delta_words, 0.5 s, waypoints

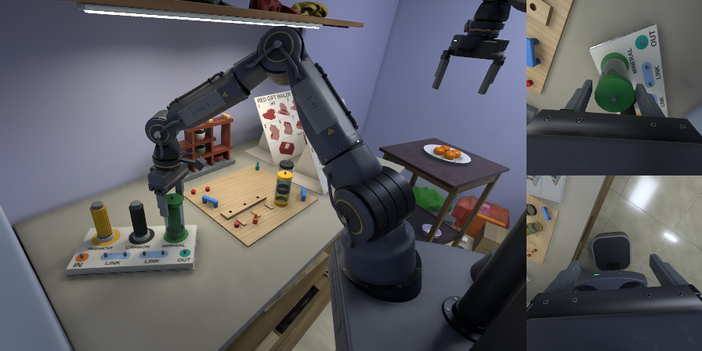R 541 117 750, 0 100 0, 99 0 -13, 110. L -212 464 604, 0 100 1, -28 1 -96, 68. Base. Camera 603, 4 50 86, 100 -8 0

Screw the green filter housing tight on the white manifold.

R right 0 tipaway 0 L right 0 tipaway 0 close 18
